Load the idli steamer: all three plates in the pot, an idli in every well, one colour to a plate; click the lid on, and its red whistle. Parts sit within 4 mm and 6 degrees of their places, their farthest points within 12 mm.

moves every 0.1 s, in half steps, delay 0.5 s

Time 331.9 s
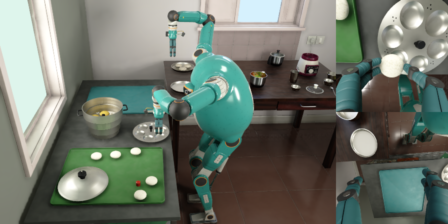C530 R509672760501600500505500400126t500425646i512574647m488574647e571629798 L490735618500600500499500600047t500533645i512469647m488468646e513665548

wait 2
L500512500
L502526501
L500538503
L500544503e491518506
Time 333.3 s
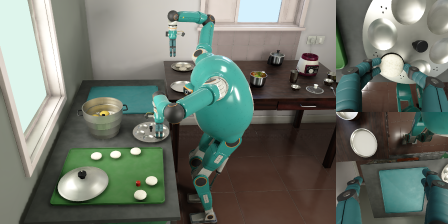C530 R509672760501600500505500400126t500425646i512574647m488574647e571629797 L490746621500600500499500600047t500533645i512469646m488468646e509671550

Lt500501500i500499500m500499500
Lt500502500i500497500m500498500
Lt500504500i500496500m500496500
Li500496500
hold
Lt500501500i500497500
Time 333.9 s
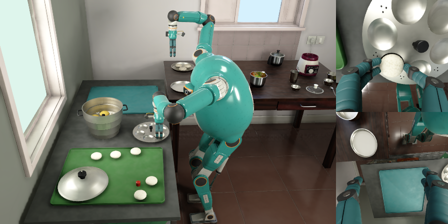C530 R509672760501600500505500400126t500425646i512574647m488574647e571629797 L490746621500600500499500600047t500533645i512469646m488468646e509671550

L501498498
L500486493
L499472482500498500500
L496466455500494500500
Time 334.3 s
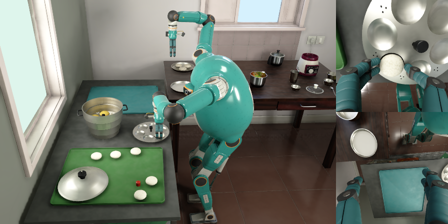C530 R509672760501600500505500400126t500425646i512574647m488574647e571629797 L490746621500600500499500600054t500537645i512466646m488465646e509671550

L496468428500492500500
L496476408500490500500
L493484398500488500500
L493492395498488499500m500499500
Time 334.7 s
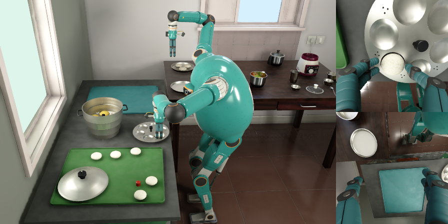C530 R509672760501600500505500400126t500425646i512574647m488574647e571629797 L490743619500600500498500600056t500537645i512464646m488464646e511669549

L494496394498488499500
L494498394500488500500
L493498395499488502500
L494498394499486502500
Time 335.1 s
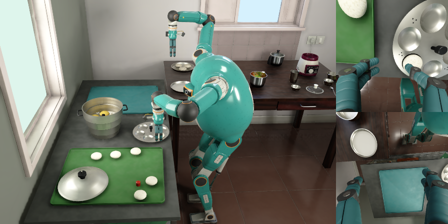C530 R509672760501600500505500400126t500425646i512574647m488574647e571629797 L489738600500600501490499600056t500537645i512464646m488464646e529661539

L496500395500486500500
L494500394498488499500
L493500398498488499500
L494500401500488500500
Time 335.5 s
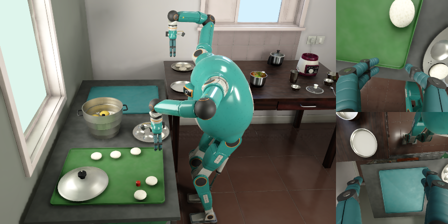C530 R509672760501600500505500400126t500425646i512574647m488574647e571629797 L487737576500600500481500598056t500537645i512464646m488464646e545654535

L494502404499490502500
L495506409497490500500
L497510420498490499500
L496514442500492500500
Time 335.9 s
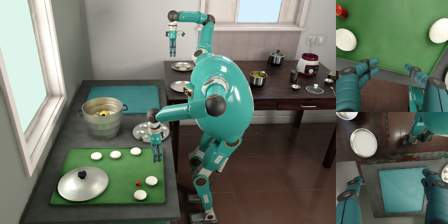C530 R509672760501600500505500400126t500425646i512574647m488574647e571629797 L486737553500600501471500596056t500537645i512464646m488464646e553651534

L496516465
L499510484
L501502496
hold
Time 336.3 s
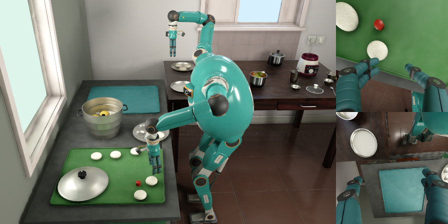C530 R509672760501600500505500400126t500425646i512574647m488574647e571629797 L485738533500600500464500593056t500537645i512464646m488464646e554651534

hold
L494512491t500504500i500496500m500496500
L491522481
L495530486t500504500
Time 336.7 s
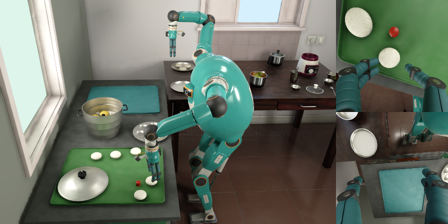C530 R509672760501600500505500400126t500425646i512574647m488574647e571629797 L484740528500600500462500593056t500537645i512464646m488464646e553652534

L498530496
L500520500
hold
hold
hold
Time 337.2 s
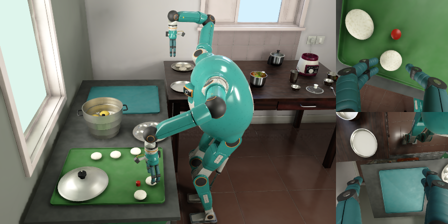C530 R509672760501600500505500400126t500425646i512574647m488574647e571629797 L483743525500600500462500593062t500540645i512461646m488461646e551655534

Lt500491500i500508500m500508500
Lt500498500i500501500m500501500
Lt500496500i500503500m500503500
Lt500495500i500505500m500505500
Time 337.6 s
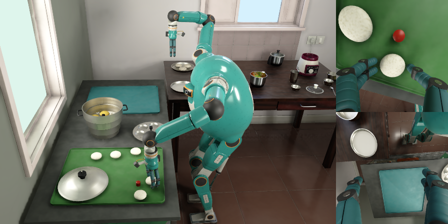C530 R509672760501600500505500400126t500425646i512574647m488574647e571629797 L483747525500600500462500593064t500541645i512460646m488460646e550655534

Lt500495500i500505500m500505500
Lt500495500i500505500m500505500
Lt500496500i500505500m500505500
Li500502500m500502500
L498492503
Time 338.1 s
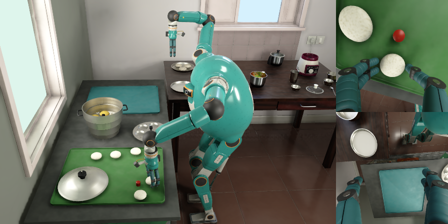C530 R509672760501600500505500400126t500425646i512574647m488574647e571629797 L483747525500600500462500593057t500537645i512463646m488463646e550655534

L497478508t500497499
L494466525t500496499i500503500m500503500
L489460552
L483464577
L479476592
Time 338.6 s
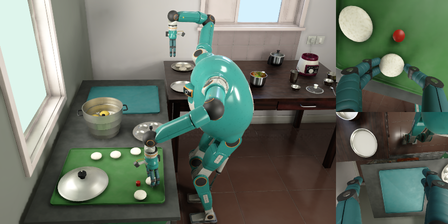C530 R509672760501600500505500400126t500425646i512574647m488574647e571629797 L483747525500600500462500593048t500533646i512468647m488468647e550655534

L476486599e472502504
L478494601
L477496602
L479500602
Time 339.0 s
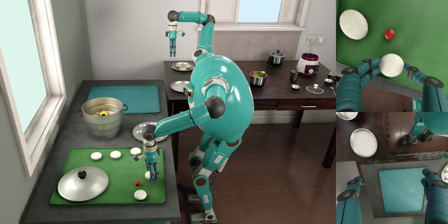C530 R509672760501600500505500400126t500425646i512574647m488574647e571629797 L481739534500600500462500593048t500533645i512468647m488468647e551653534

L477498602
L477498602
L476498599e435518521
L476498599e429516529
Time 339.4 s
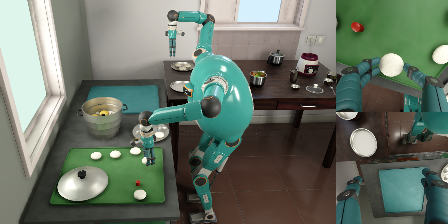C530 R509672760501600500505500400126t500425646i512574647m488574647e571629797 L476736555500600500462500593047t500533645i512468647m488468647e543655535

L478498601
L478498601
L478500601
L477498602502502501500
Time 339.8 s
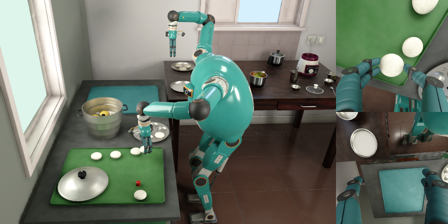C530 R509672760501600500505500400126t500425646i512574647m488574647e571629797 L471736578500600500462500593047t500533645i512468647m488468647e530659538

L479498596
L480498587e440508555
L485500571e452502549
L489500549e467504538
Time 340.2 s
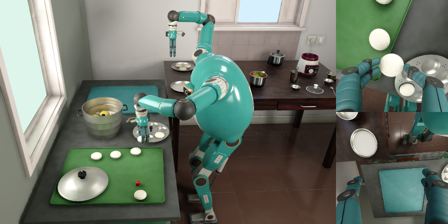C530 R509672760501600500505500400126t500425646i512574647m488574647e571629798 L466735601500600500462500593047t500533645i512468647m488468647e514664547

L493498527
L497500510
hold
hold
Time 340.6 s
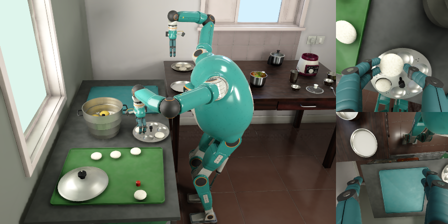C530 R509672760501600500505500400126t500425646i512574647m488574647e571629797 L462735621500600500463500593047t500533645i512468647m488468647e500667559

hold
L500512500
L502524501
L502536501
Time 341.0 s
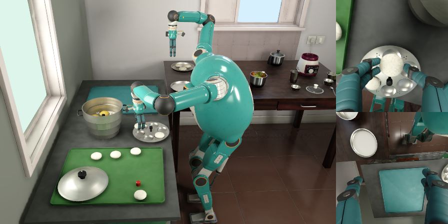C530 R509672760501600500505500400126t500425646i512574647m488574647e571629797 L461735627500600500463500593047t500533645i512468647m488468647e498667562

L502544501
L501540498
L500526500
L500512500
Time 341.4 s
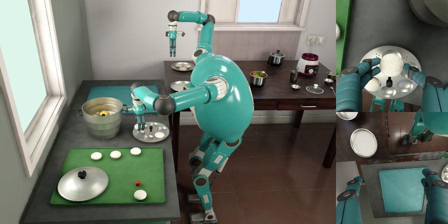C530 R509672760501600500505500400126t500425646i512574647m488574647e571629797 L461738627500600501463499593047t500533645i512468647m488468647e498669562

hold
L500502500
hold
Lt500497499i500502499
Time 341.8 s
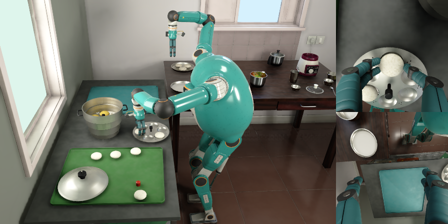C530 R509672760501600500505500400126t500425646i512574647m488574647e571629797 L461746627500600501463499593047t500533645i512468647m488468647e498673562

Lt500499500i500501500m500501500
Lt500501500i500499500m500499500
L500502500500500500500t500502500i500498500m500497500
Lt500503500i500496500m500496500
Lt500504500i500496500m500495500
Lt500503500i500496500
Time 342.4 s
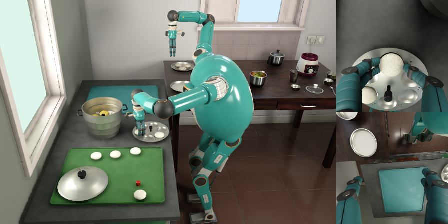C530 R509672760501600500505500400126t500425646i512574647m488574647e571629797 L461746627500600500463500593048t500533645i512468647m488468647e497673562

Li500496500m500496500
L501498498
L498486496
L494470488499500502500i500499500m500499500
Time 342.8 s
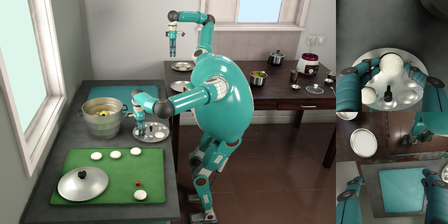C530 R509672760501600500505500400126t500425646i512574647m488574647e571629797 L461746627500600500463500593053t500536646i512466647m488465647e497673563

L483460465496504505500i500501500m500501500
L473460443496508509500
L463474423495508514500
L457492411492510514500i500501500m500501500
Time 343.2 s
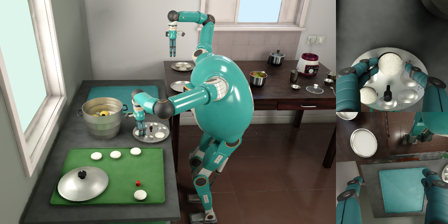C530 R509672760501600500505500400126t500425646i512574647m488574647e571629797 L461745626500600500463500593058t500537646i512462647m488462647e498673562

L449498410492510514500
L441498412493510517500
L439500418493510517500e519492484
L434500421491510516500
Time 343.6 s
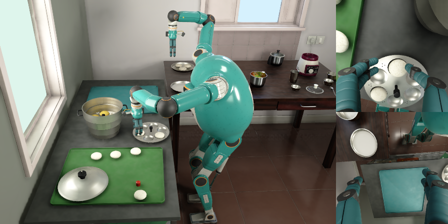C530 R509672760501600500505500400126t500425646i512574647m488574647e571629797 L455737614493600497467500594058t500537646i512463647m488463647e503667556

L428498426491510516500
L423500433493510517500
L416498438493510517500
L416500443492510514500
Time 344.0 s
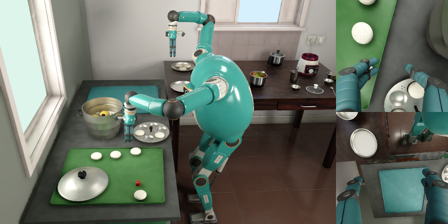C530 R509672760501600500505500400126t500425646i512574647m488574647e571629798 L442737595481598493475502597057t500537646i512463647m488463647e509666551

L420504451492510514500
L430510460495508514500
L450516473496506509500
L472520487496504505500
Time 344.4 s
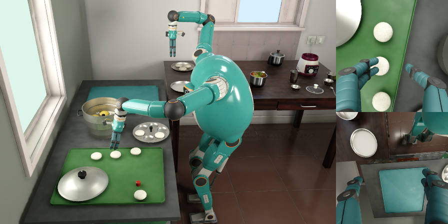C530 R509672760501600500505500400126t500425646i512574647m488574647e571629798 L425736579469594489482506598057t500537646i512463647m488463647e508668551

L488514496
L497506498500500503500
L500500500
hold
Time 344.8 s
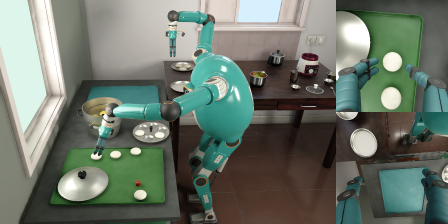C530 R509672760501600500505500400126t500425646i512574647m488574647e571629798 L409738570460591487487509599057t500537646i512463647m488463647e503672556

hold
hold
L502512504t500504500i500496500m500497500
L502522507
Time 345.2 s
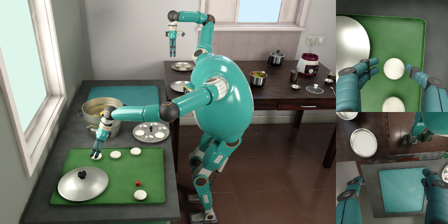C530 R509672760501600500505500400126t500425646i512574647m488574647e571629798 L408740570459590487488509599057t500537646i512463647m488463647e503673556

L501526506i500497500m500497500
L499522502
L499514502
hold
hold
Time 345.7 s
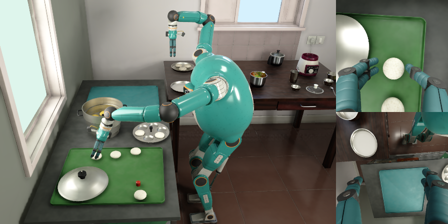C530 R509672760501600500505500400126t500425646i512574647m488574647e571629798 L408742570459590487488509599061t500540646i512461647m488461647e502674557

hold
Lt500492500i500508500m500508500
Lt500498500i500501500m500501500
Lt500496500i500503500m500503500
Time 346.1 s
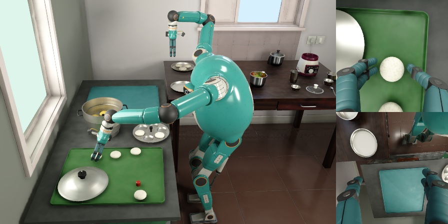C530 R509672760501600500505500400126t500425646i512574647m488574647e571629798 L408745571459590487488509599064t500541645i512460647m488460647e502676557

Lt500495500i500505500m500505500
Lt500495500i500505500m500505500
Lt500495500i500505500m500505500
Lt500499500i500501500m500501500
Lt500497499i500502499m500503499
L502492501
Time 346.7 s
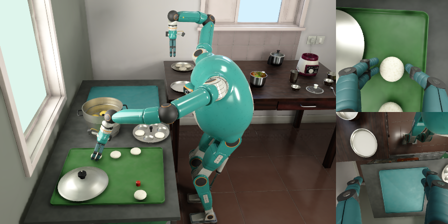C530 R509672760501600500505500400126t500425646i512574647m488574647e571629798 L408745571459590487488509599057t500537646i512463647m488463647e502676557

L503476502t500496499m500504499
L516460515i500501500
L539454531
L559462544e527462473
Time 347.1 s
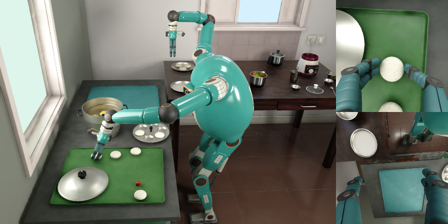C530 R509672760501600500505500400126t500425646i512574647m488574647e571629798 L408745571459590487488509599049t500534646i512468647m488466647e502676557

L574478558
L580492567498502499500
L578498570
L574500575
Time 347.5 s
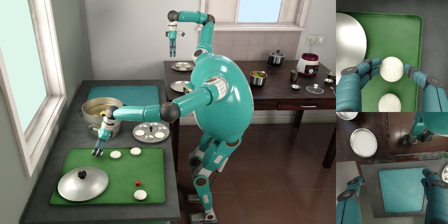C530 R509672760501600500505500400126t500425646i512574647m488574647e571629798 L412738574459590487488509599048t500533645i512470646m488466647e505671554

L569498581
L565498583501502498500
L563500586
L559500588
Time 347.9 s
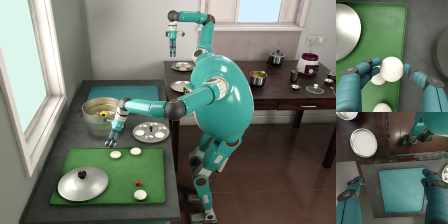C530 R509672760501600500505500400126t500425646i512574647m488574647e571629797 L429735588458590486489510599047t500533645i512470646m488466647e510666549

L554498592500502500500e459504539
L551498592
L548500593
L544500592
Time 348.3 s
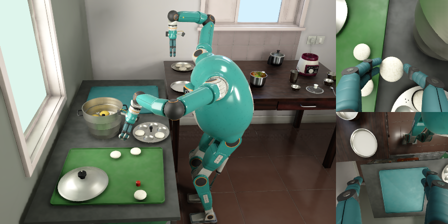C530 R509672760501600500505500400126t500425646i512574647m488574647e571629797 L444735606459590487490509599047t500533645i512470646m488466647e508667552

L537498585
L532500568501502498500
L522500548
L513500527
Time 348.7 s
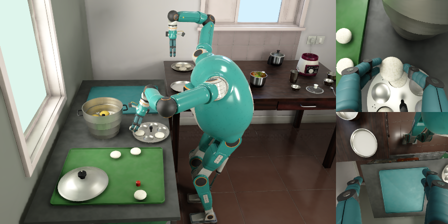C530 R509672760501600500505500400126t500425646i512574647m488574647e571629797 L456735627458590487490510599047t500533645i512470646m488466647e497669562

L504500511
hold
hold
hold
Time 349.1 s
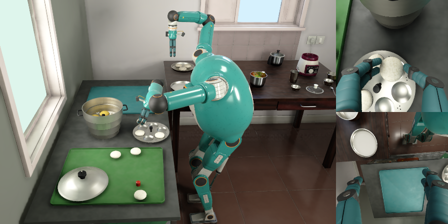C530 R509672760501600500505500400126t500425646i512574647m488574647e571629797 L463735642459590488491509599047t500533645i512470646m488466647e489672575

L500512497
L500524497
L498536496
L498542496e502518501
L498538499
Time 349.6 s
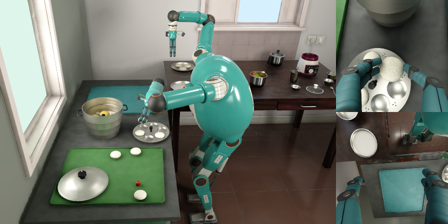C530 R509672760501600500505500400126t500425646i512574647m488574647e571629797 L464735643459590488491509599047t500533645i512470646m488466647e489673576

L500526500
L501514498
L500504500
hold
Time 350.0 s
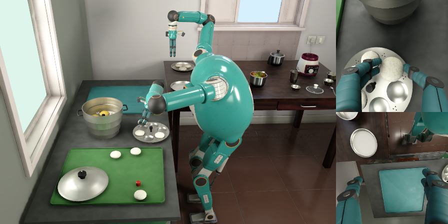C530 R509672760501600500505500400126t500425646i512574647m488574647e571629797 L463741643459590488491509599047t500533645i512470646m488466647e489676576

hold
Lt500499500m500503500
Lt500501500m500501500
Lt500502500i500498500m500499500
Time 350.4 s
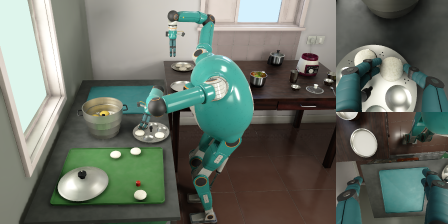C530 R509672760501600500505500400126t500425646i512574647m488574647e571629798 L463745643459590488491509599047t500532645i512470646m488466647e489678576

Lt500503500i500497500m500497500
Lt500504500i500496500m500497500
hold
Lm500500499
Lt500503501m500501500
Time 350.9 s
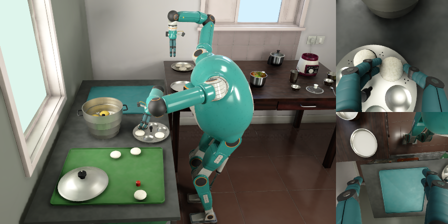C530 R509672760501600500505500400126t500425646i512574647m488574647e571629798 L463745643459590488491509599048t500533645i512470646m488465647e489678576

L498494499t500503501
L499478494t500503501
L497464478501500498500i500498500
L496460452502498494500
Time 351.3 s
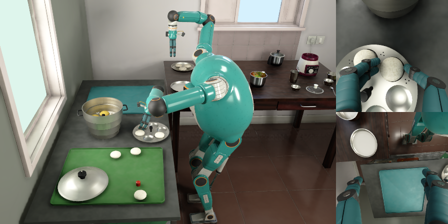C530 R509672760501600500505500400126t500425646i512574647m488574647e571629798 L463745643459590488491509599053t500535644i512466646m488463647e489678576

L492468427504498488500
L489482407505498484500
L487496400505498484500i500499501
L479500400505498484500
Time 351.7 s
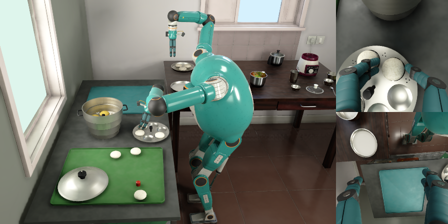C530 R509672760501600500505500400126t500425646i512574647m488574647e571629798 L463741640459591488491509599055t500537645i512466646m488464647e490675573

L471500401505496484500e555476449
L464498404505496484500e545478463
L457498406505498484500
L452500410505498484500
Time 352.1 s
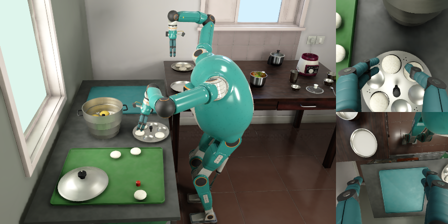C530 R509672760501600500505500400126t500425646i512574647m488574647e571629798 L461737622469595491491506599056t500538645i512464646m488464647e502669557

L444502411505498484500
L439500418505498484500
L439502425506498485500
L440506433505498486500
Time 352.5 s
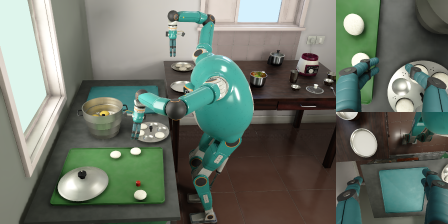C530 R509672760501600500505500400126t500425646i512574647m488574647e571629798 L453736600482598494489504599057t500538645i512464647m488464647e512665548

L454514448502498491500
L473518470501498496500
L487518483500500497500
hold
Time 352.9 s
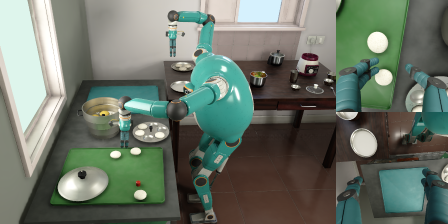C530 R509672760501600500505500400126t500425646i512574647m488574647e571629798 L441737582495600499487500599057t500538645i512464647m488464647e510667550

hold
L500500500
hold
L500506500t500504500i500496500m500496500
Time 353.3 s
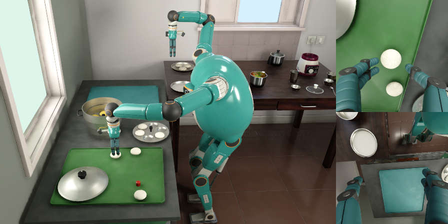C530 R509672760501600500505500400126t500425646i512574647m488574647e571629798 L434740574500600501487499599057t500538645i512464647m488464647e505671554

L498518499
L497526500
L497528500
L498520499
hold
